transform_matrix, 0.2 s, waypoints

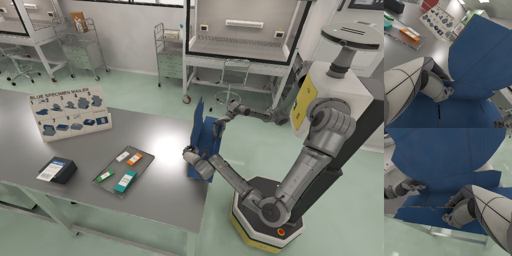R 491 -19 52, -14 78 -61, 98 4 -18, 0, tips 18 45 133, 25 59 135, 6 57 135, -12 56 130. L 620 132 61, 4 -94 -34, -99 -7 8, 0, tips 17 -42 133, 24 -55 134, 9 -56 135, -11 -59 131. Base. Camera 427 874 894, 20 -72 -66, -96 -29 3
right matrix: 0.118 0.983 -0.142 0.491 0.622 0.038 0.782 -0.019 0.774 -0.181 -0.607 0.052; gripper: 0.000; thumb: 0.018 0.045 0.133; index: 0.025 0.059 0.135; middle: 0.006 0.057 0.135; ring: -0.012 0.056 0.130
left matrix: 0.099 -0.994 0.041 0.620 -0.339 -0.072 -0.938 0.132 0.936 0.079 -0.344 0.061; gripper: 0.000; thumb: 0.017 -0.042 0.133; index: 0.024 -0.055 0.134; middle: 0.009 -0.056 0.135; ring: -0.011 -0.059 0.131
base: 0.000 0.000 0.000

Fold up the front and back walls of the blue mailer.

right matrix: -0.012 0.999 -0.051 0.480 0.619 0.047 0.784 -0.020 0.785 -0.022 -0.619 0.054; thumb: 0.010 0.069 0.122; index: 0.023 0.045 0.129; middle: 0.006 0.049 0.131; ring: -0.011 0.057 0.130
left matrix: 0.189 -0.981 0.040 0.626 -0.328 -0.102 -0.939 0.131 0.925 0.165 -0.341 0.061; thumb: 0.013 -0.063 0.124; index: 0.023 -0.048 0.132; middle: 0.006 -0.043 0.128; ring: -0.011 -0.057 0.130
